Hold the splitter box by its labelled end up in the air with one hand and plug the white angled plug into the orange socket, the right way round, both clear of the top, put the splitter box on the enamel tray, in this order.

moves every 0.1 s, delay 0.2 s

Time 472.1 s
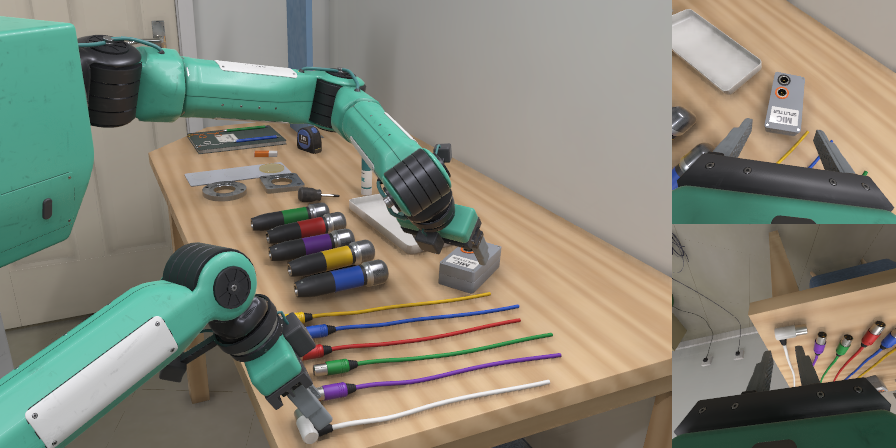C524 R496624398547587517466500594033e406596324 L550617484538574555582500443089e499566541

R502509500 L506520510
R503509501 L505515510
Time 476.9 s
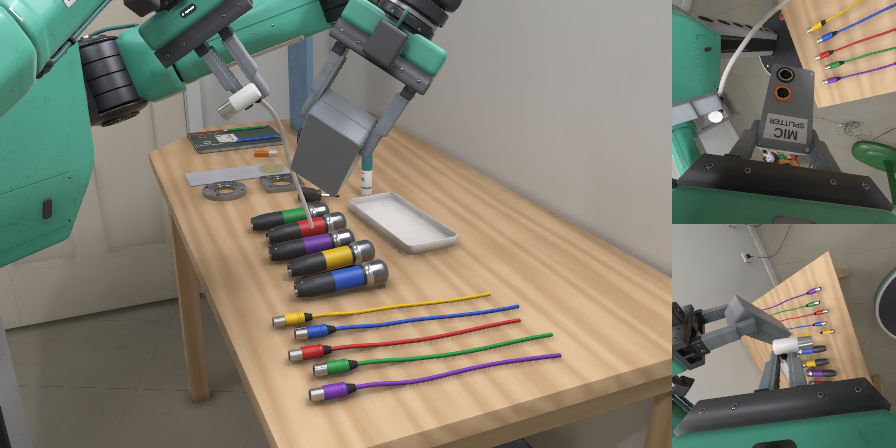C524 R481541428554584508417555489012e430527338 L502547414447584488583549474064e505515509

R516504516491485496500
R517504516491486496500
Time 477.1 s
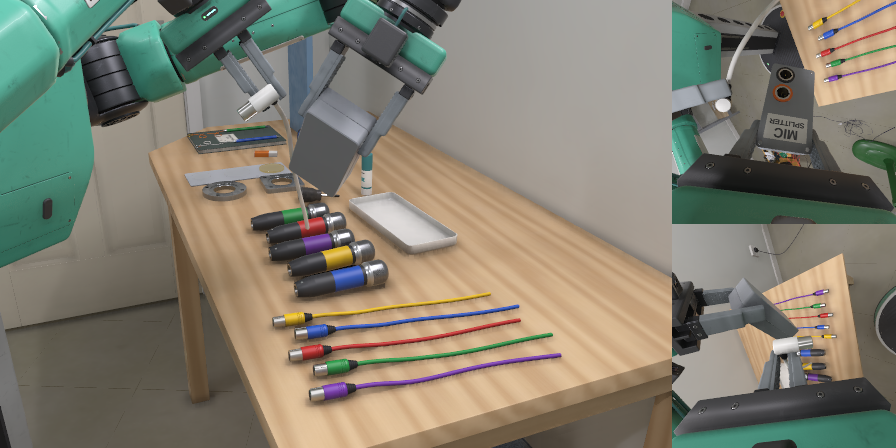C524 R485542432555583507420555476012e432526341 L502547414447584487583549474064e505515509

R517505516490486496500 L498498499
R517505516490485496500
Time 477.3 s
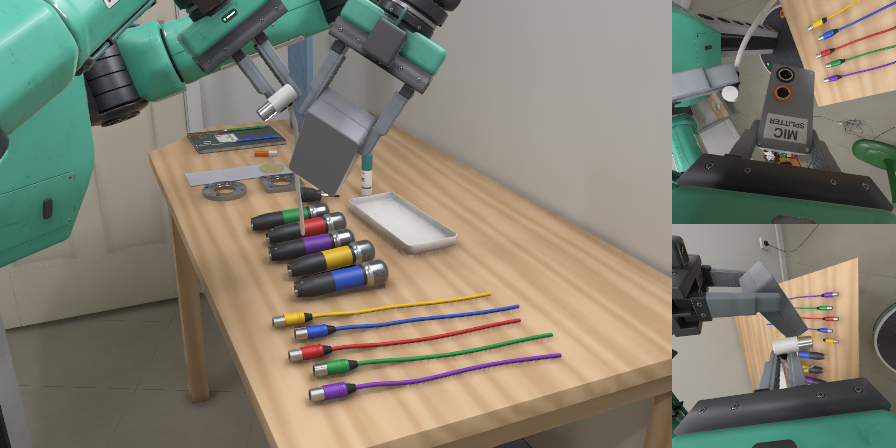C524 R489543435556582508425555463012e433525345 L502547414447584487583549474064e505515509

R516505515491485496500
R515504513492487497500
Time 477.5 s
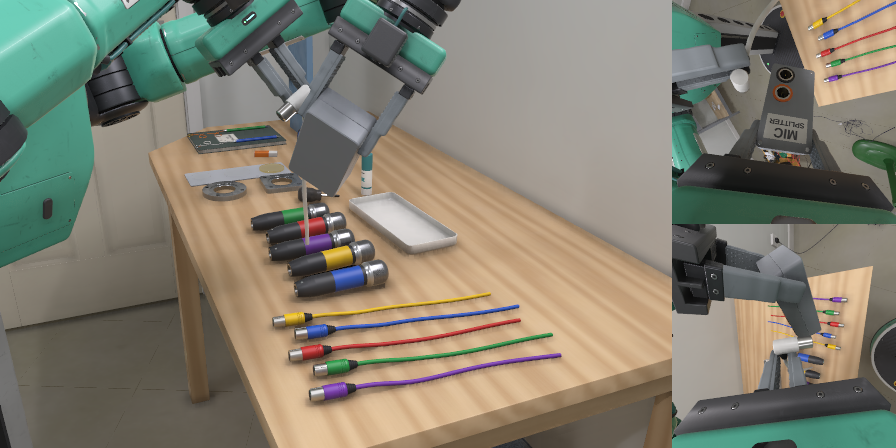C524 R493545439558581507431553450012e435525348 L502547414447584487583549474064e505515509

R515504508492488497500
R513504502494490497500
